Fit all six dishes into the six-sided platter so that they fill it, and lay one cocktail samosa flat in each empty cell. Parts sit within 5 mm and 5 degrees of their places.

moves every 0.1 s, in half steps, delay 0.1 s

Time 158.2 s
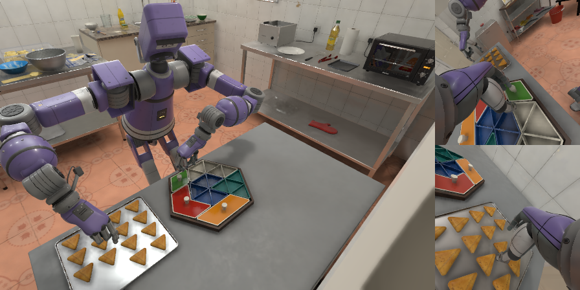C538 R421664343500600501592500462038t515510625i516582626m506543573r490540565e352606404 L479659424498600501577501564045t515483625i524423626m506423625r490460566e547621497

R497542465498490499500t500499500i500502500m500500501r500500501 L579486549500466496500
R498532477500494500500 L580488550501464498500
R499518488499496502500 L580490550500464500500
L580492550500464500500
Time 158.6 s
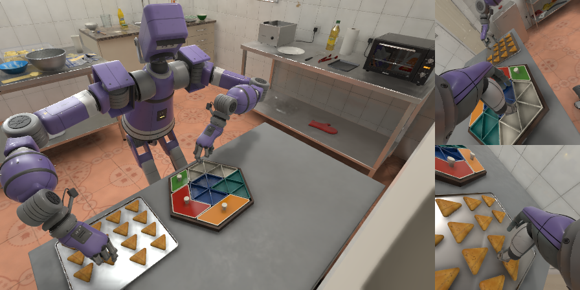C538 R421672336500600501595500468039t515510625i515584626m506543574r490540566e357609400 L496656435500600500557500582049t515485625i524421626m507421625r490460566e553619517

L579492549500464500500
L580490550503464499500e502474593
L579490549503466499500
L578490546500466500500
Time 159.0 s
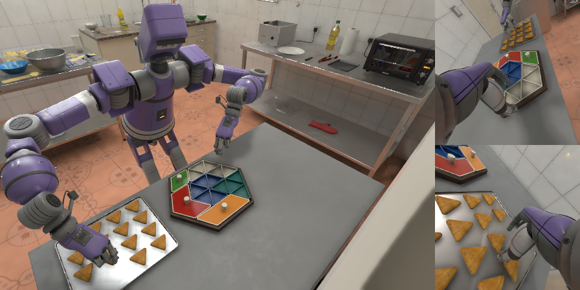C538 R421672336500600500595500469039t515510625i515584626m506543574r490540566e357609400 L513654445500600500533500594050t515485625i524421626m507421625r490460566e553614537

L580492550500464500500
L580490550500464500500
L579490549500464500500
L579490549500464500500
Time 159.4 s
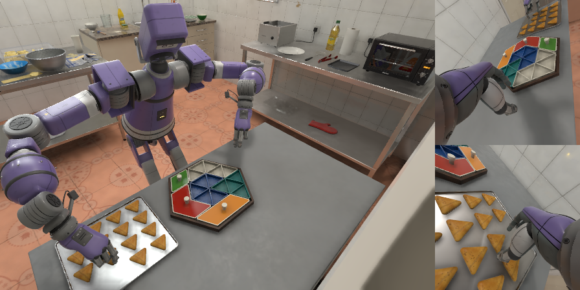C538 R421672336500600500595500469039t515510625i515584626m506543574r490540566e357609400 L531652456499600500507500600050t515485625i524421626m507421625r490460566e549610554

L579492549503464499500
L577494548503466499500
L574494544500468500500
L569498541500470500500
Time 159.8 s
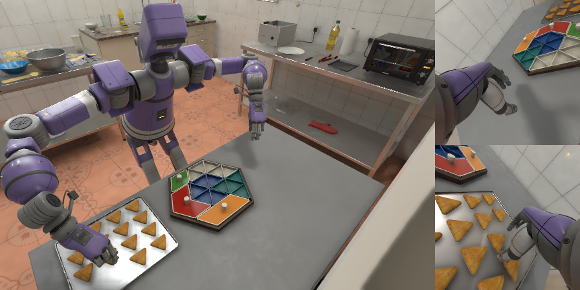C538 R421672336500600500595500469039t515510625i515584626m506543574r490540566e357609400 L548650466499600500480500598050t515485625i524421626m507421625r490460566e544606566

L553502533501476498500
L534506522501484498500
L517506511500492500500
L507504504
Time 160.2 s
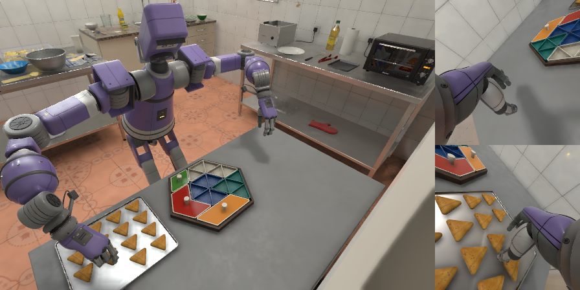C538 R421672336500600500595500469039t515510625i515584626m506543574r490540566e357609400 L558651473500600500465500594050t515485625i524421626m507421625r490460566e541604570

hold
hold
R500506500
R500512500500502500500
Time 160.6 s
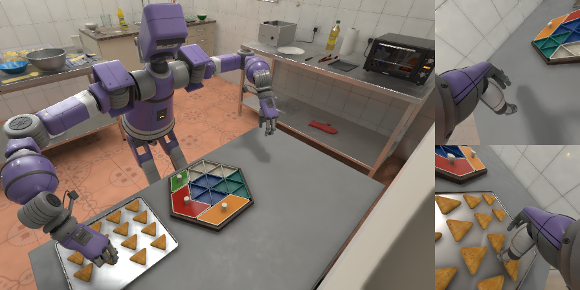C538 R421673336500600500595500469039t515510625i515584626m506543574r490540566e357609400 L558651473499600500465500594050t515485625i524421626m507421625r490460566e541604570

R500520500
R500524500
R500524500
R500516500
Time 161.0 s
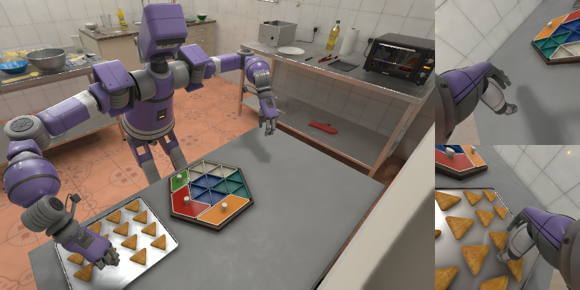C538 R421677336500600500595501468039t515510625i515584626m506543574r490540566e357610400 L558651473499600500465500594050t515485625i524421626m507421625r490460566e541604570

R500508500
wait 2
Rt500502500i500497500
Rt500504500i500495500
Rt500504500
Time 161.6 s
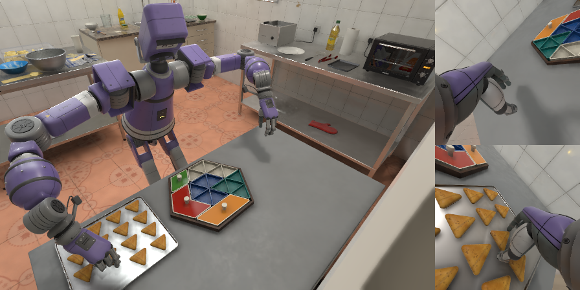C538 R421678336500600500595500468037t515511625i515582626m506543574r490540566e357611400 L558651473499600500465500594050t515485625i524421626m507421625r490460566e541604570

Rt500504500i500495500
Rt500503500i500495500
Rt500499500i500499500
Rt500504499i500496499m500500499r500500499
Rt500506499i500495499m500500497r500500497
Ri500494500
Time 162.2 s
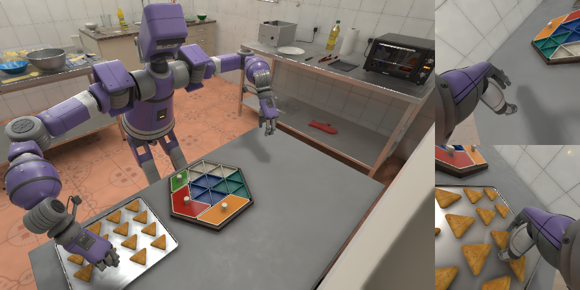C538 R421678336500600500595500468033t515514624i515579625m506543573r490540565e357611400 L558651473499600500465500594050t515485625i524421626m507421625r490460566e541604570

Rt500506500m500500497r500500497
R500498500i500494500m500500497r500500497
R500488500t500506500i500493499m500500497r500500497
R503474504m500500497r500501498
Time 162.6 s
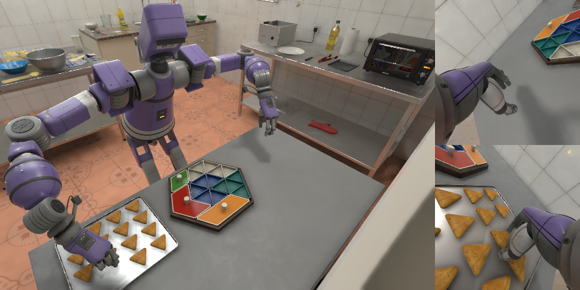C538 R421678336500600500595501468031t515515624i515578626m506544569r490540561e357610400 L558651473499600500465500594050t515485625i524421626m507421625r490460566e541604570

R514452512497500501500
R527438522495500502500
R546440537492500503500
R563450552489502504500
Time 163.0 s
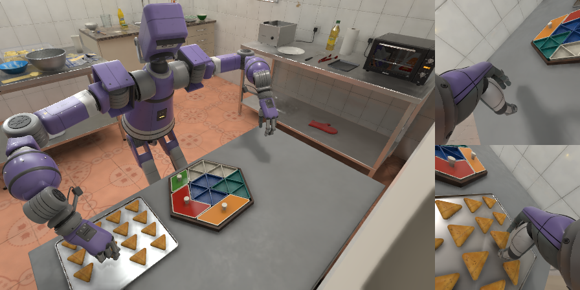C538 R425667340499600497595500468030t515515625i514576625m506544567r490541560e355607402 L558651473499600500465500594050t515485625i524421626m507421625r490460566e541604570

R577466561487502504500
R578482564487500504500
R582494568487500504500
R583498567487502504500t500507499r500501499
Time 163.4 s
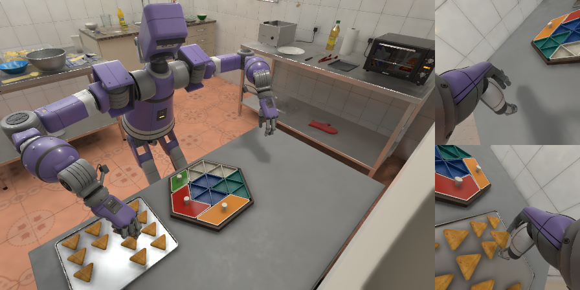C538 R441661353495599487594501467029t515516625i514576625m506544567r490541560e356608400 L558651473499600500465500594050t515485625i524421626m507421625r490460566e541604570

R585500567487502504500
R584500569487500504500i501494500e553514466
R582502568485500504500e567518464
R586500568485500504500e582526463
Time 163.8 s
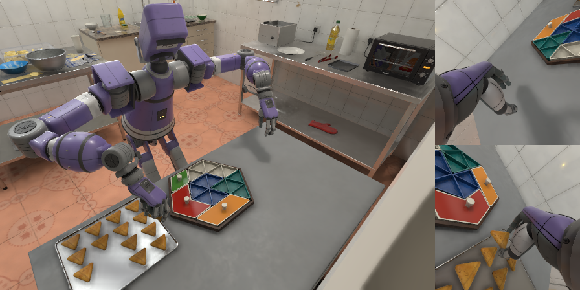C538 R459661367491597477594500467028t515517624i515576625m506544567r490542559e368612393 L558651473499600500465500594050t515485625i524421626m507421625r490460566e541604570

R584502569486502506500e597530464
R584504569486502506500e610530468
R581506566487502504500e612530478
R578510564487500504500e614532488
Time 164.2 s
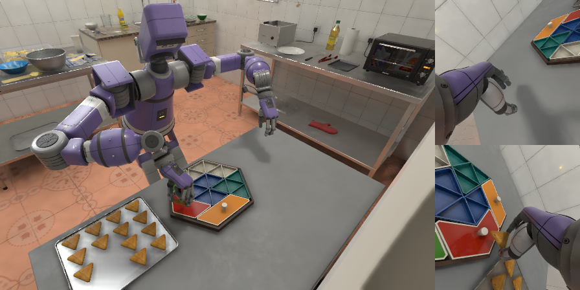C538 R477661382487593466594500465027t515517624i515575626m506544567r490542559e390618387 L558651473500600500465500594050t515485625i524421626m507421625r490460566e541604570

R570522558487500504500e605528497
R560530550489500504500
R538528531492500503500
R517528515
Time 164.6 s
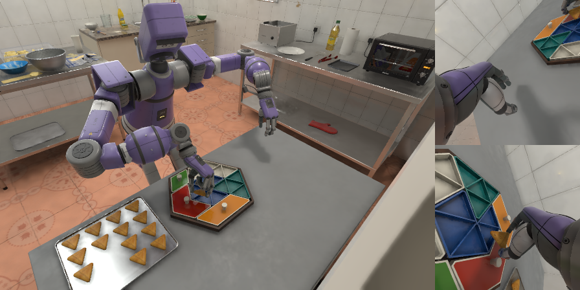C538 R491666393485590458594500465027t515517624i515575626m506544567r490542559e409624387 L558651473500600500465500594050t515485625i524421626m507421625r490460566e541604570

R504526504
R500524500 L500500500
R500520500
R500516500
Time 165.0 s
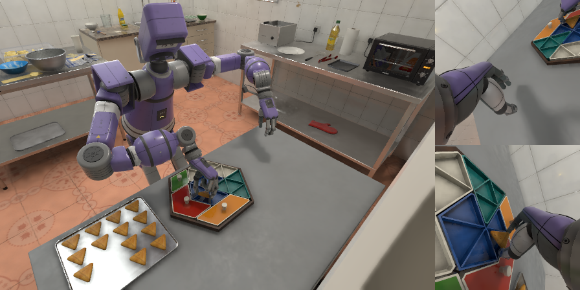C538 R492671394484589457594500465027t515518624i515575626m506544567r490542559e410627388 L558651473499600500465500594050t515485625i524421626m507421625r490460566e541604570

R500510500
hold
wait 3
R499500497
R498500495500498500500t500504500i501496500
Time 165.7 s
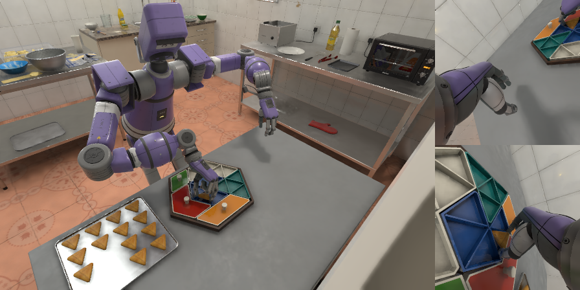C538 R492673394484589458594500465027t515518624i515575626m506544567r490542559e410627388 L558651473499600500465500594050t515485625i524421626m507421625r490460566e541604570

R498500495t500501500i500499500
Rt500499500i500501500
Rt500499500i500502500
Rt500498500i500502500
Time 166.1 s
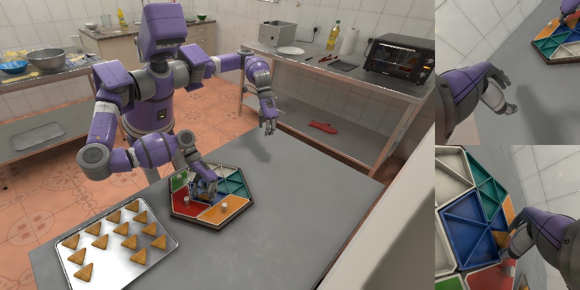C538 R492673393485589457594500466029t515516624i515576626m506544567r490542559e409627388 L558651473499600500465500594050t515485625i524421626m507421625r490460566e541604570

Rt500498500i500502500
Rt500495500i500507500m500500501r500500501
Rt500494500i500510499m500500504r500499504
Ri500510499m500500505r500499505
